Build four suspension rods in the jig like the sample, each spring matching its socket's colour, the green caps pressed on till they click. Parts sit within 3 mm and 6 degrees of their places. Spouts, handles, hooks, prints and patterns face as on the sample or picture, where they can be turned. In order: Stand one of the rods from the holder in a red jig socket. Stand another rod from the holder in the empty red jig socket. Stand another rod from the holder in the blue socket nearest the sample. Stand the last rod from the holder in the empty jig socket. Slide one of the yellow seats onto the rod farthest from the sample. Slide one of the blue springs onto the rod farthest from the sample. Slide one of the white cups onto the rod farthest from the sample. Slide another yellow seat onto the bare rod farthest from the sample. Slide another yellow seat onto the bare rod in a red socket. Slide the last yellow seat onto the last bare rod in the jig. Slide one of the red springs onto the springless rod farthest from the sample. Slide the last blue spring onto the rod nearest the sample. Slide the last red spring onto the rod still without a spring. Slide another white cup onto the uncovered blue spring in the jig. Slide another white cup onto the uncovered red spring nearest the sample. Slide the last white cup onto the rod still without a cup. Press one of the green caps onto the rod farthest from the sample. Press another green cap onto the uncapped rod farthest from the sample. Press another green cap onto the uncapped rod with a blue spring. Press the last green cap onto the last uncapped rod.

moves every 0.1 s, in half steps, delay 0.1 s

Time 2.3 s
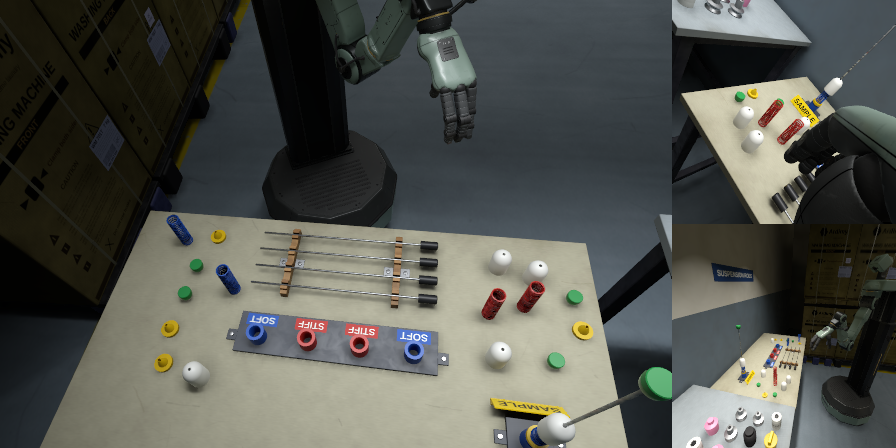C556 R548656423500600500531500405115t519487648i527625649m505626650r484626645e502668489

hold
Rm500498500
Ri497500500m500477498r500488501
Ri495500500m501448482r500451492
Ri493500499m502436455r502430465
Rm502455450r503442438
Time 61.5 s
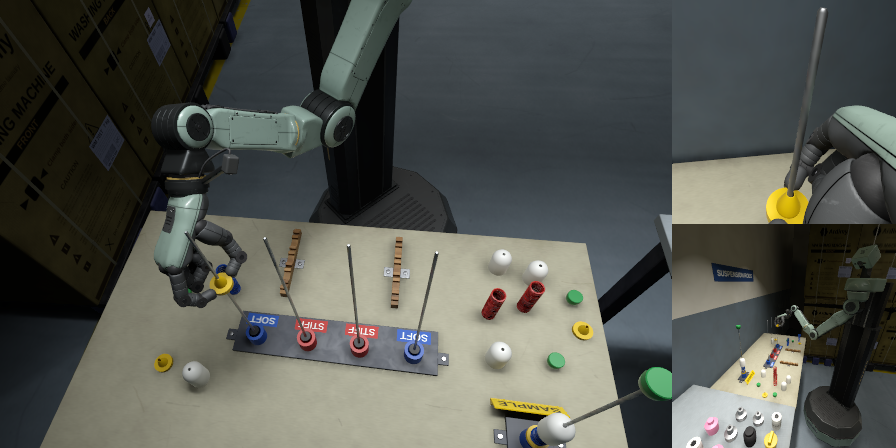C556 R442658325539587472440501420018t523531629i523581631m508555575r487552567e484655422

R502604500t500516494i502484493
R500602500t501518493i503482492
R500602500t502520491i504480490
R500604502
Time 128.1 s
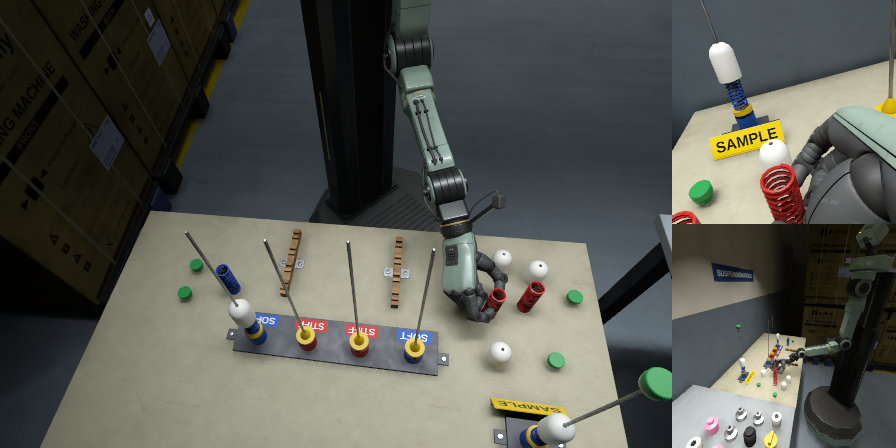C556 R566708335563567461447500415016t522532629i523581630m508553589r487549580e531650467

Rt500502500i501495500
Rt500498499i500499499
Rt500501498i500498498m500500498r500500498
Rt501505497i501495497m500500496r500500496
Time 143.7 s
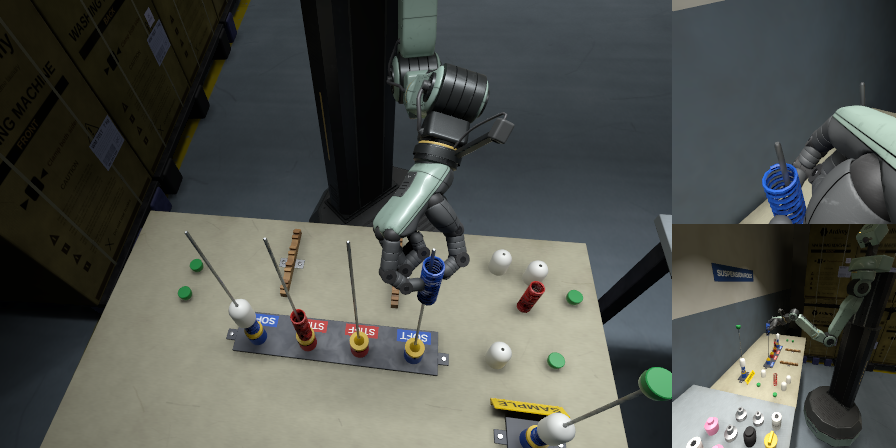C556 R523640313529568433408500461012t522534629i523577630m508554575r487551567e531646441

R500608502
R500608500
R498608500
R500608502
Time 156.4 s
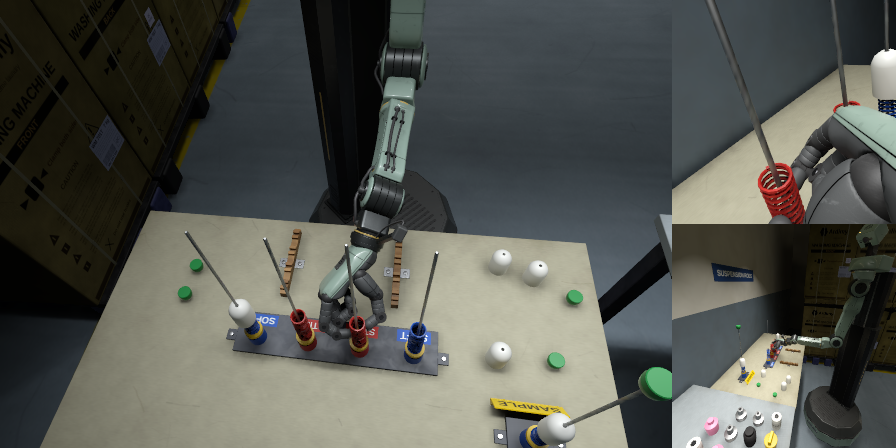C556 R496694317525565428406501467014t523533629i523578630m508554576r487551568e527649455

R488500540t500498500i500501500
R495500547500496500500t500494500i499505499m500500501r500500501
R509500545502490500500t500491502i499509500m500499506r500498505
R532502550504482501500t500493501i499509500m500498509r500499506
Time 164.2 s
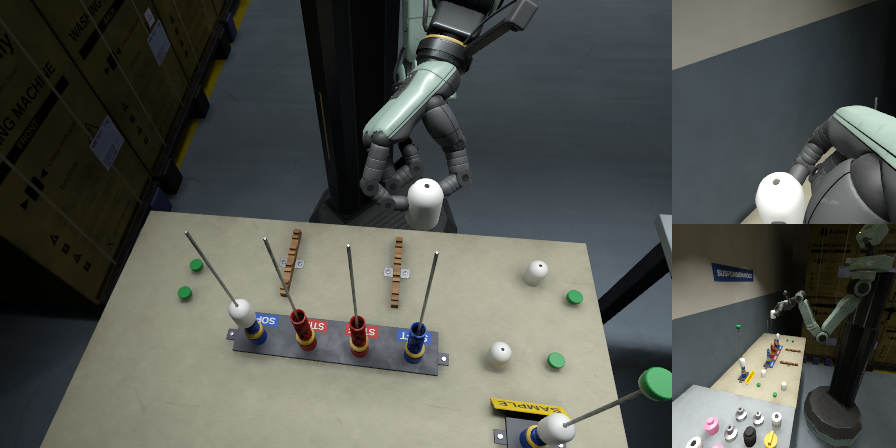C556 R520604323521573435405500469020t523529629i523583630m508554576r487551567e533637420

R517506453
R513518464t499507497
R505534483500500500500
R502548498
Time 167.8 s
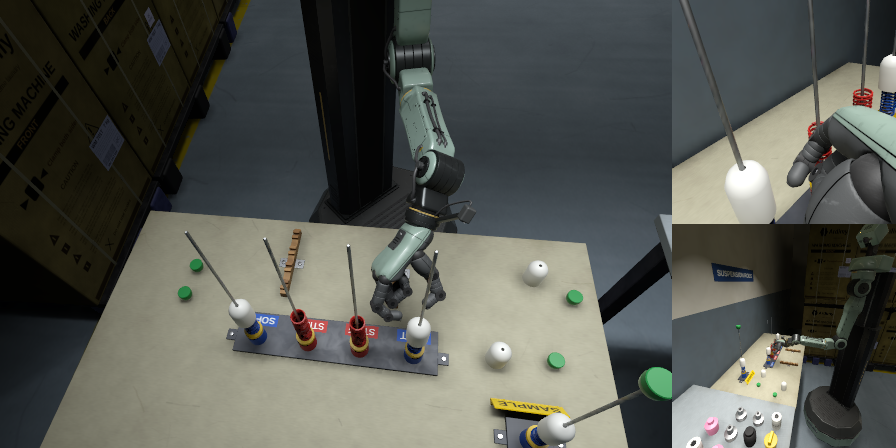C556 R523688326525573437407501464027t521525629i522588630m508553580r487550571e531650464

R582530532500476500500m500500507r500499506
R589534512500470500500m500499506r500500504
R586540491500466500500
R576542470500466500500
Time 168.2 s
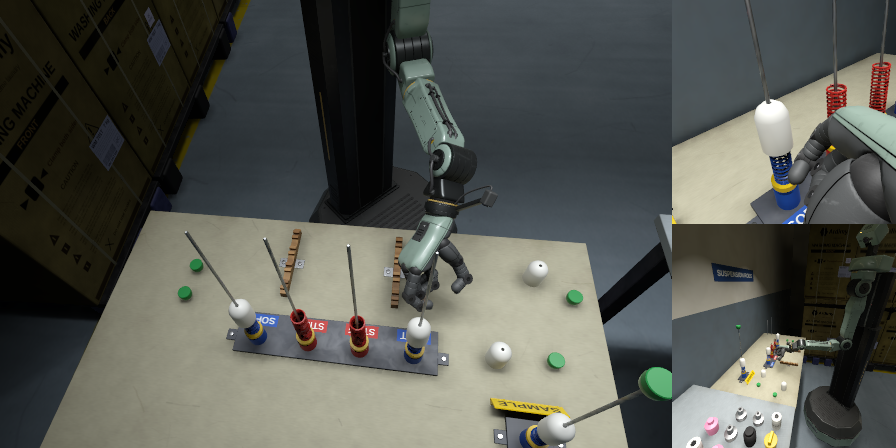C556 R542695332537573443416500446028t522524629i522589630m508553588r487548579e531650467

R559544448500466500500
R541544437500468498500
R526536447500478498500
R516526463500488500500
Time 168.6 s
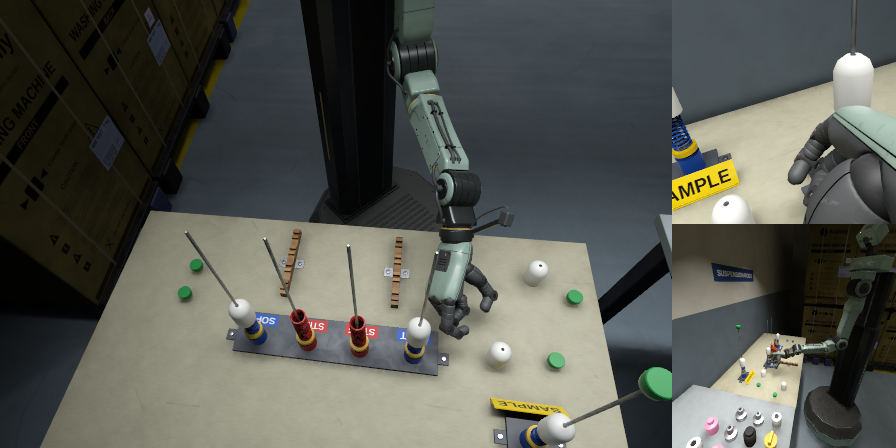C556 R555705321549573453431500428028t522524629i522589630m508553589r487548579e532649455

R507514481
R501502494
hold
hold
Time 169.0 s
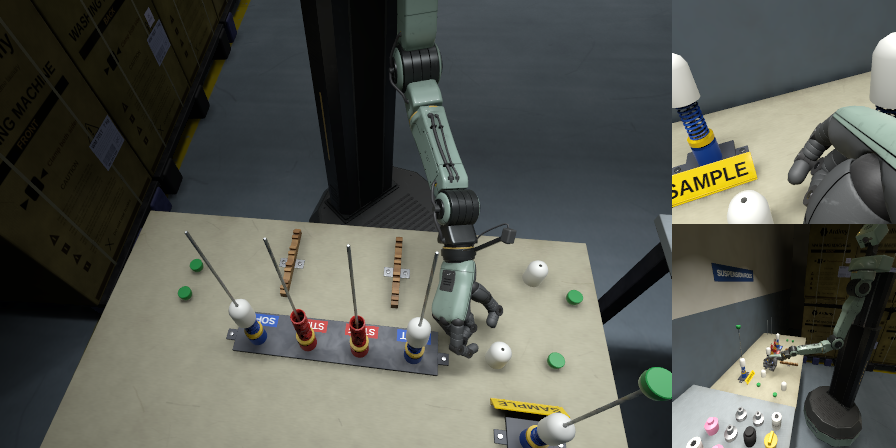C556 R557707318551573455433500425028t522524629i522589630m508553589r487548579e533648451

R509510493
R520520483
R527526476
R526530474
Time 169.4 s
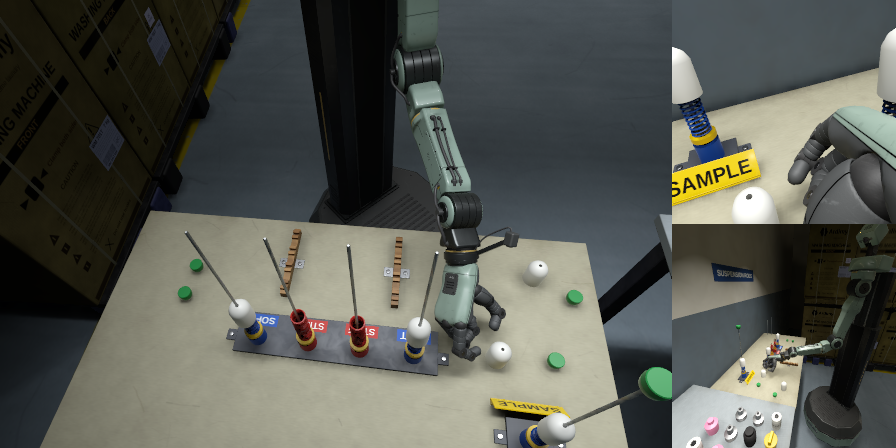C556 R559710316551573455433500425028t522524629i522589630m508553589r487548579e534648449

R523526480
R516516487
R507508493
R504502497
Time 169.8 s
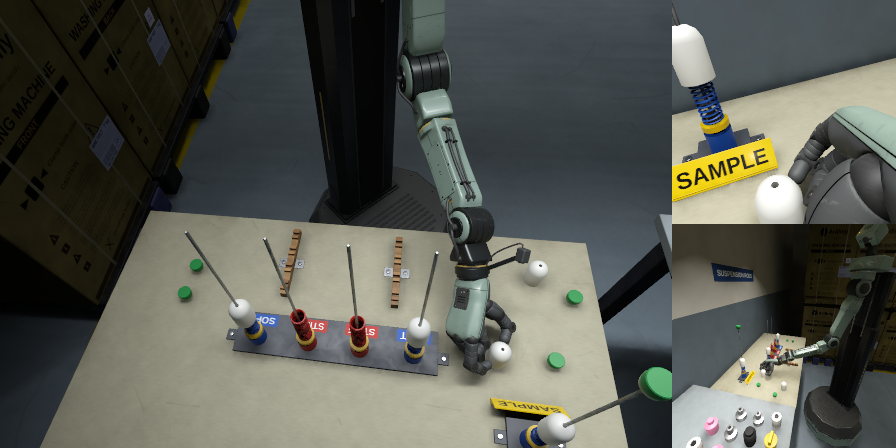C556 R564715312551573455433500426028t522524629i522589630m508553589r487548579e536646441

hold
hold
Rt500502500i500498500
Rt500505500i500495500
Rt500505500
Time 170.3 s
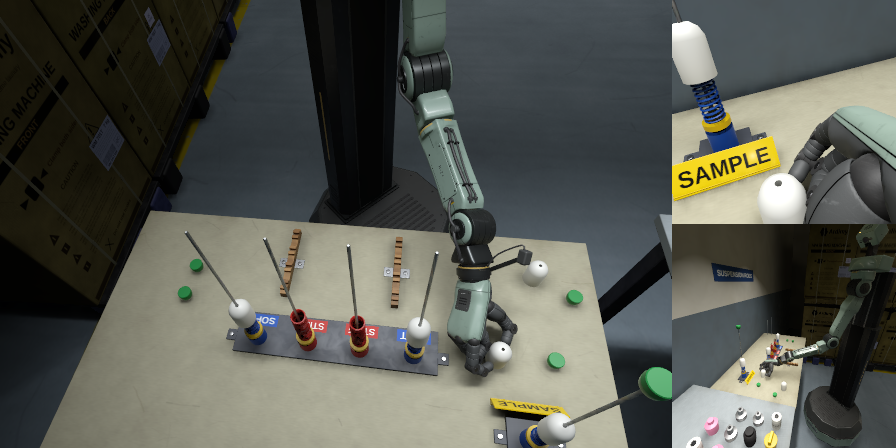C556 R564715311551573455433500426027t522525629i522588630m508553589r487548579e536646440

Rt500504500i500495500
Rt500503500i500495500
Rt500499499i500498499
Rt501502498i501497498m500500498r500501498
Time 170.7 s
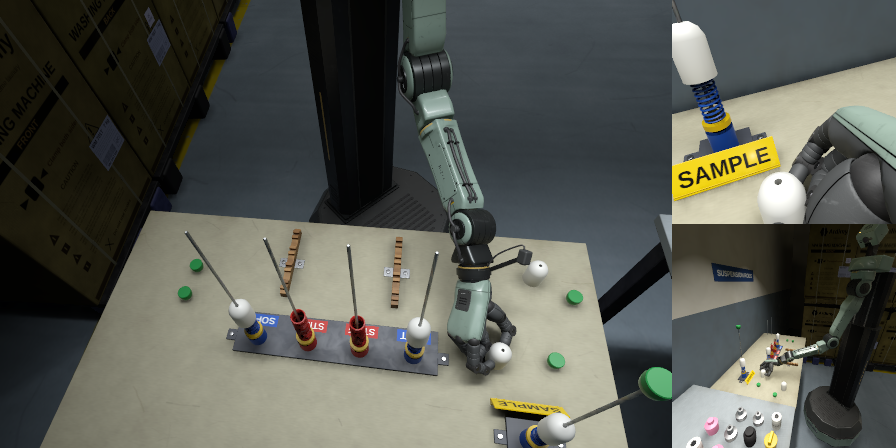C556 R564715311551573455433500426021t522528629i522583631m508553589r487548579e536646440

Rt501505498i501494497m500500496r500500496
R500496500t501506498
R498478502500502500500t500507498i501493498m500500496r500500497
R495456505500504500500m500500496r500500497
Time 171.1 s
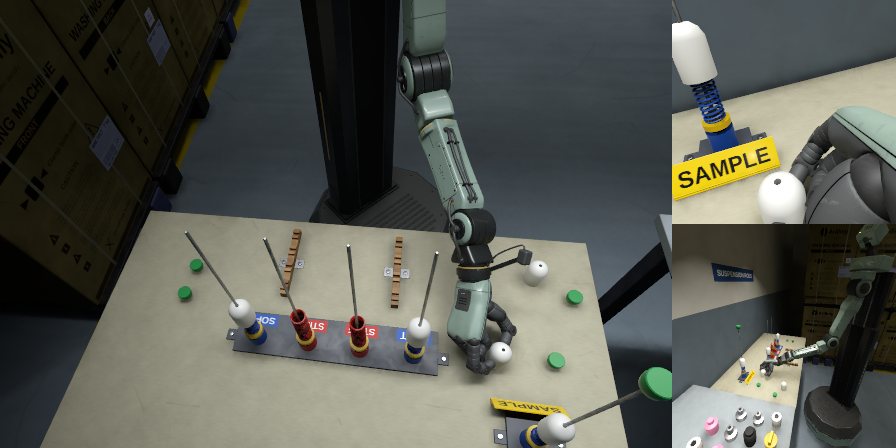C556 R564715311551573454433500426020t522529628i523583630m508553585r487548576e536646442

R484434513500512500500m500500496r500500497
R473418520500520500500i501492498m500500496r500501497
R468410525500526500500m500500496r500501497
R464410528500528500500
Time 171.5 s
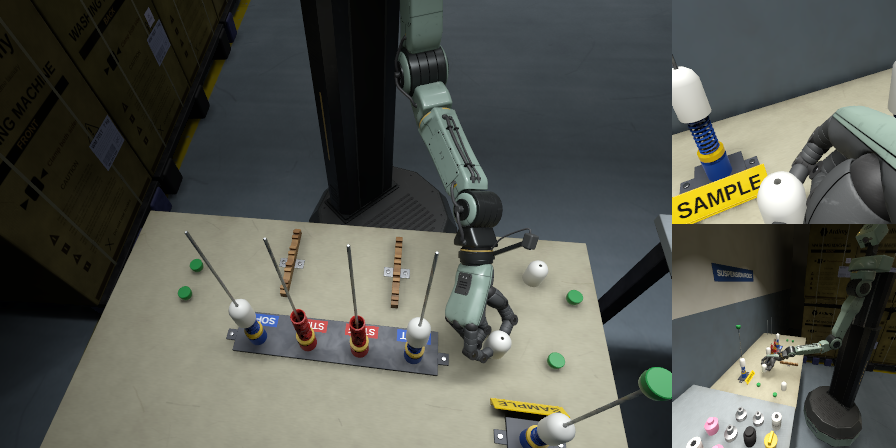C556 R559699314545573449425500434020t522529629i523583630m508553580r487549572e535648450

R462410530500526500500m500501497r500501497
R462412530500526500500
R458412531500524500500
R452416532500522500500m500500499r500502499
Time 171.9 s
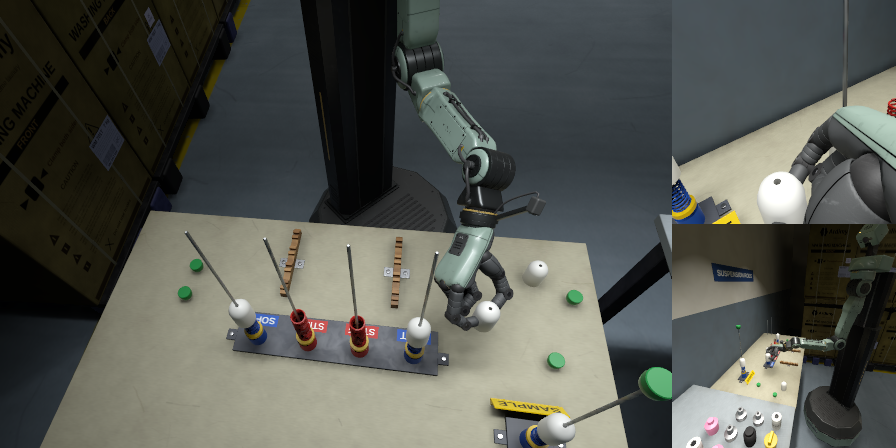C556 R551679321534573441413500450020t522529629i523583630m508554576r487550568e534649456

R448418528500518500500
R443418523500514500500
R438420518500510502500
R435422514500508502500
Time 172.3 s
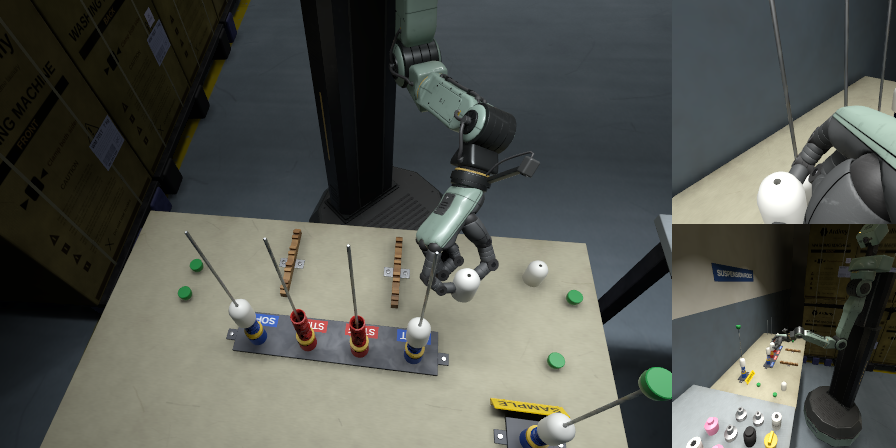C556 R538660327527573437408500461020t522529629i523583630m508554576r487552568e533649457

R435420510500506500500
R434420506500504500500
R432420505500504502500
R434422504
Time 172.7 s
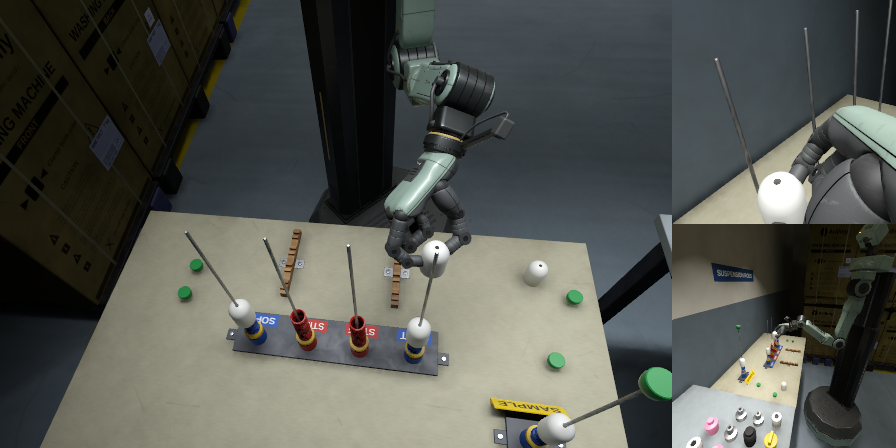C556 R523642329524573436406500465020t522529629i523583630m508554576r487552568e531649452

R434422504500504500500
R434422502
R434420502
R433422500500504502500
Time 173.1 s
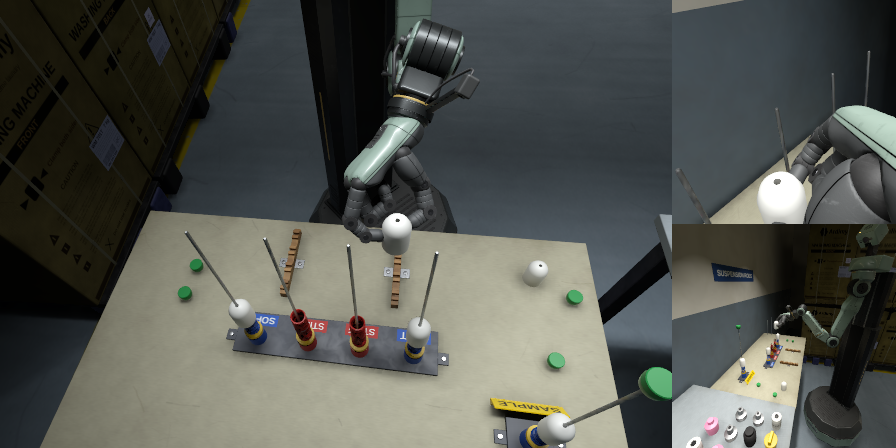C556 R508625330523573436406500467020t522529629i523583630m508554576r487552568e527646440

R435422498
R439426497500502500500
R453442495
R470462492500502500500
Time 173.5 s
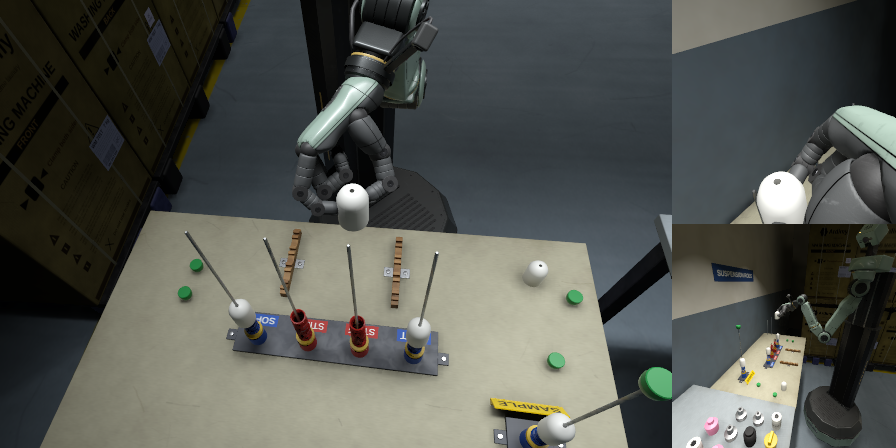C556 R496610330522573435405500468020t522529629i523583630m508554576r487552568e521641429

R487480496
hold
R500498500
hold
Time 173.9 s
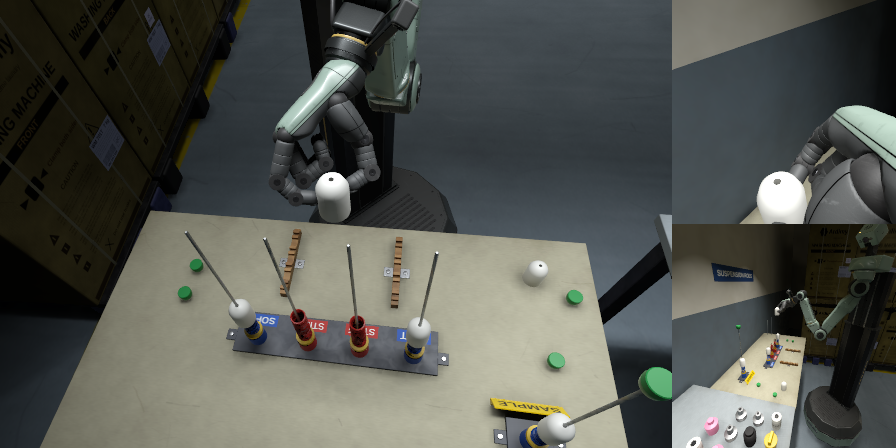C556 R492604329521573435405500469020t522529629i523583630m508554576r487552568e519638423

R499500496
R507500479
R516502459500500498500
R519506453
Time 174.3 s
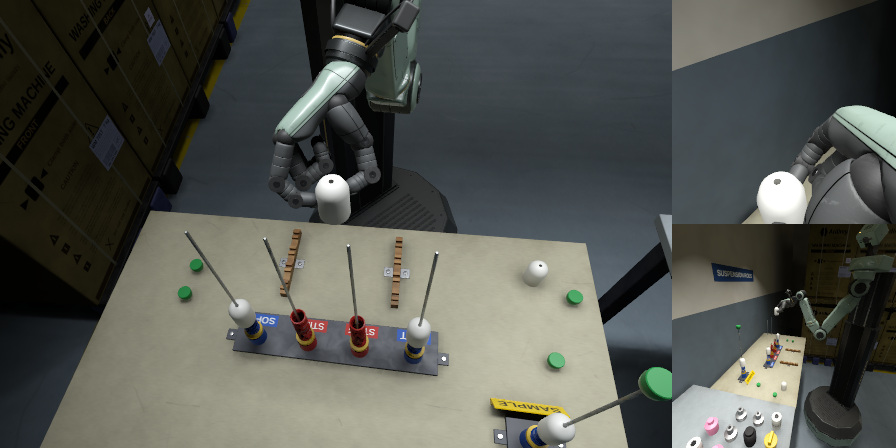C556 R493604326521573435405500469020t522529629i523583630m508554576r487552568e519637421

R516510457498500498500
R510526474
R503542491
R500550500
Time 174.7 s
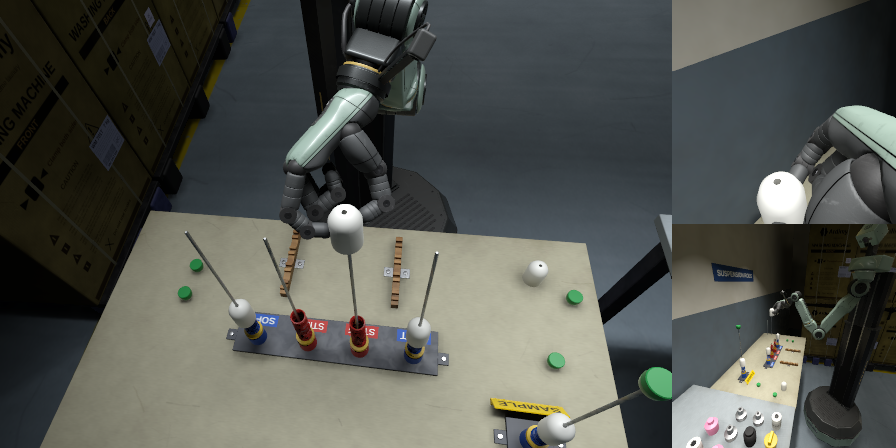C556 R496609318522572435405501469020t522529629i523583630m508554576r487552568e521638422

R500552500
R500546500
R500540500
R500538502
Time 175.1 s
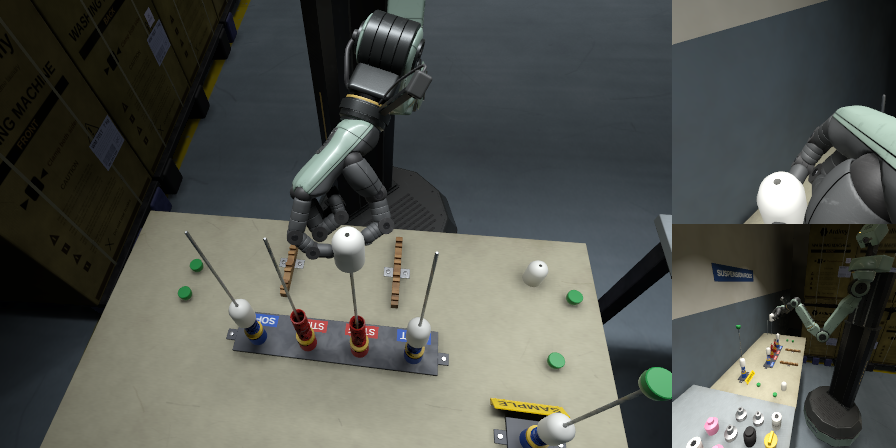C556 R496620318522572434405501469020t522529629i523583630m508554576r487552568e522641429

R500544502
R500564500
R500586500
R500598502
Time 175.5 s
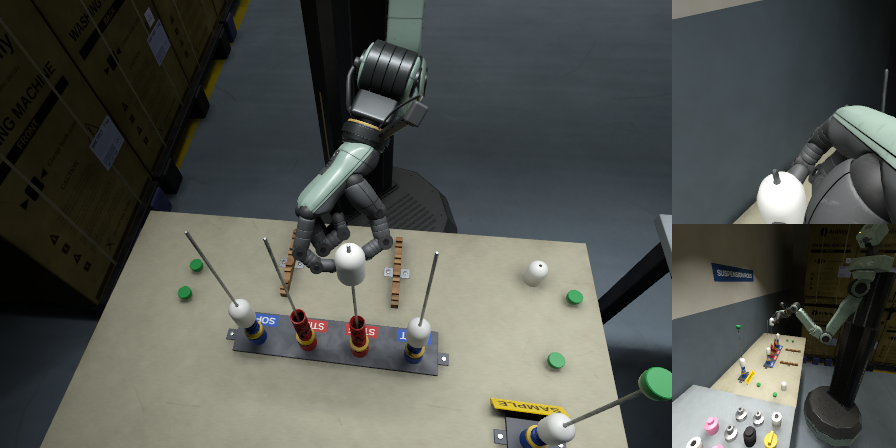C556 R496632318522572435405501469020t522529629i523583630m508554576r487552568e524645438

R500602502
R498602502
R498602500
R500602500
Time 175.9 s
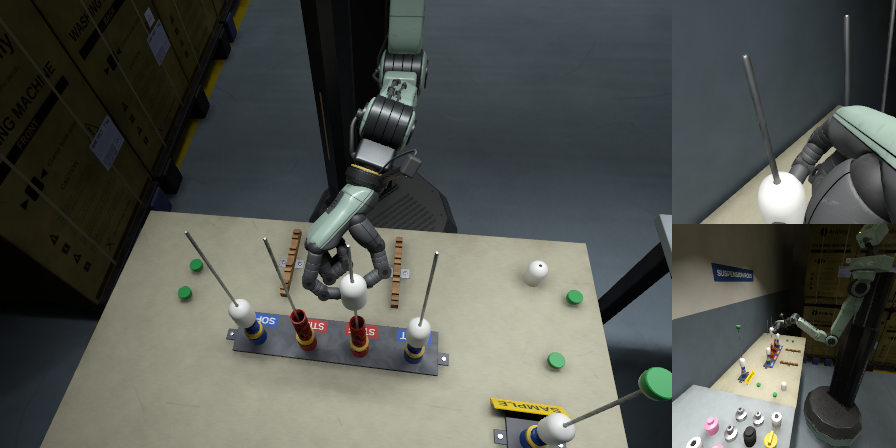C556 R495655318522572434405501469020t522529629i523583630m508554576r487552568e526648448

R500598500
R500582502
R500562502
R500550502
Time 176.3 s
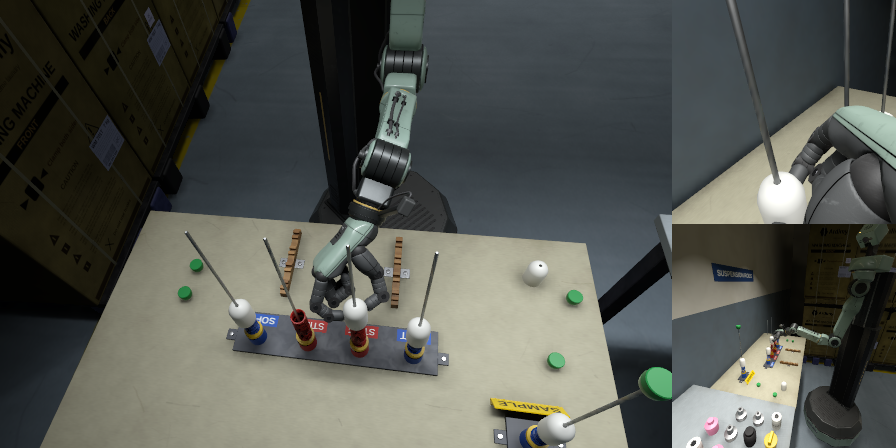C556 R495673318522572434405501469020t522529629i523583630m508554576r487552568e526648451

R500546500
R500540500
R500534500
R500520500
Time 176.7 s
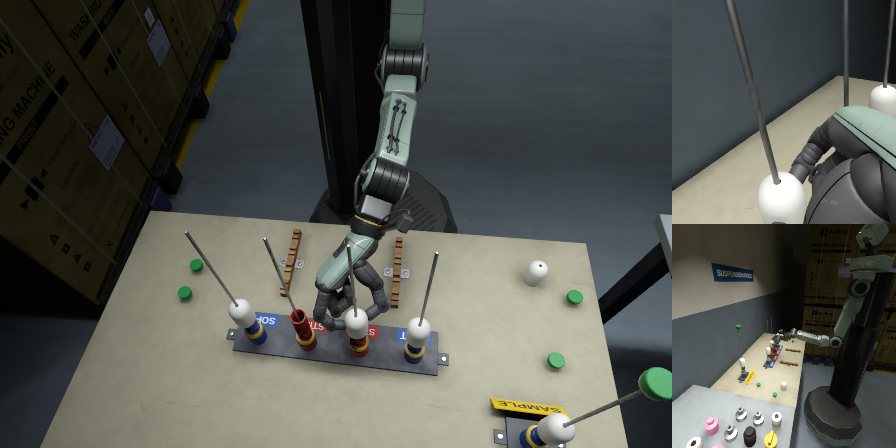C556 R495685318522572434405501469020t522529629i523583630m508554576r487552568e527649452

hold
hold
hold
Rt500505499i501494498
R500500500500498500500t500502499i500498499
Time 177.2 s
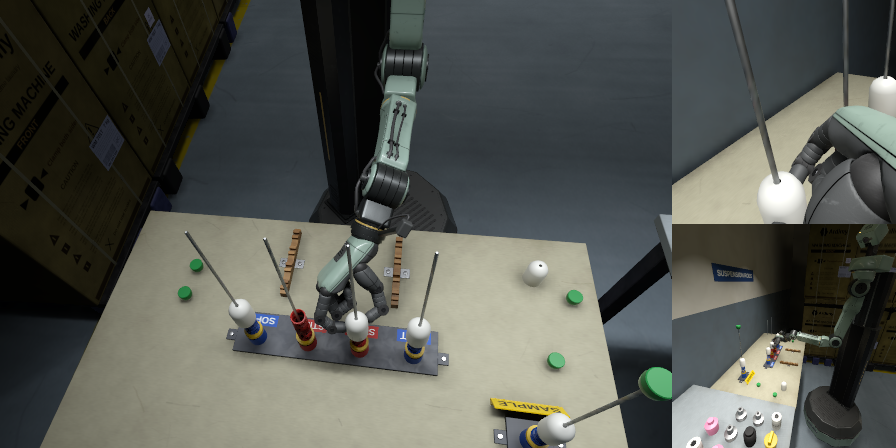C556 R495687318522572434405501469020t522529629i523583630m508554576r487552568e527649452

R500500500500496500500t500499500i500501500
R498500502500496500500
R493500521t500498500i500501500
R488500542500498500500i500501500
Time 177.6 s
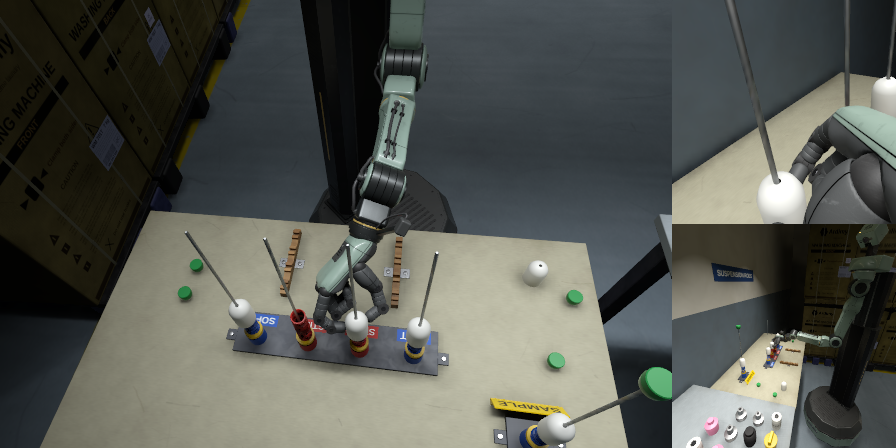C556 R495687319524572435406501467022t522528629i523584631m508554576r487552568e526649453

R496502549500496500500t500497500i500503500
R508504549500492500500t499496500i499504500m500499506r500498505
R535512553500482500500t500497500m500499507r500497508
R562518557500472500500m500500507r500497508
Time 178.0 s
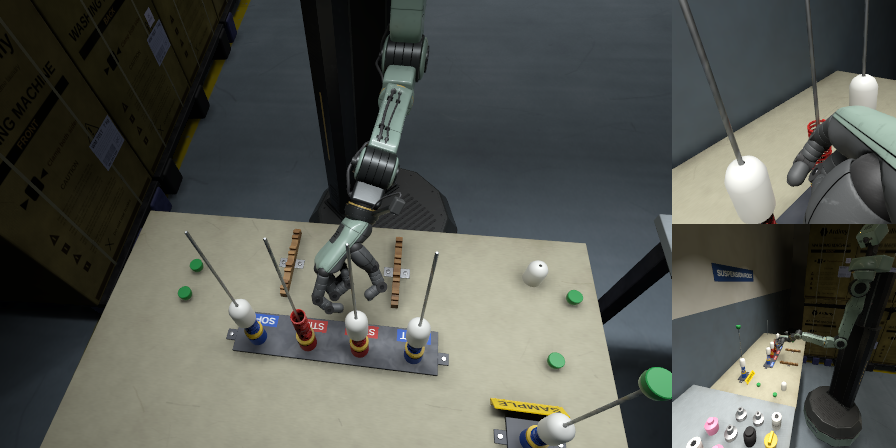C556 R498688331529572437409501460028t522524629i522588631m508553581r487550572e529650466

R578520548500468500500m500500507r500499506
R587520537500466500500m500500506r500499504
R593520524500464500500m500500505
R598520515500462500500
